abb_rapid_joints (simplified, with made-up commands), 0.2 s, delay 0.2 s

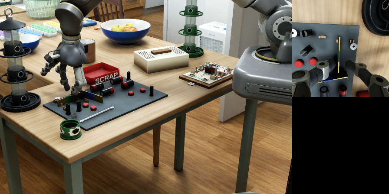R joints -16 48 -3 81 -18 52 27, 719 142 824, 12 -6 -99, 91 -40 13, 21, tips 0 -23 175, 30 124 157, 0 21 178, -30 122 160. Torso joints 702. Base. Camera -20 1280 1403, 34 -84 -42, -93 -37 1
MoveAbsJ [-16.0,48.3,-2.8,81.0,-17.6,52.2,26.8], v10, fine, tool0;
g_MoveTo 21.0;
Set_thumb [0.0,-23.5,175.5];
Set_index [30.3,124.4,156.9];
Set_middle [0.0,20.8,178.1];
Set_ring [-30.3,121.8,159.6];
Set_torso [702.4];
Set_base [0.0,0.0,0.0];

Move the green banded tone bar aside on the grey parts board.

MoveAbsJ [-15.3,50.2,-2.3,81.5,-16.6,49.1,27.0], v60, fine, tool0;
g_MoveTo 12.5;
Set_thumb [0.0,-21.3,176.1];
Set_index [30.3,124.6,157.0];
Set_middle [0.0,19.2,178.4];
Set_ring [-30.3,121.6,159.6];
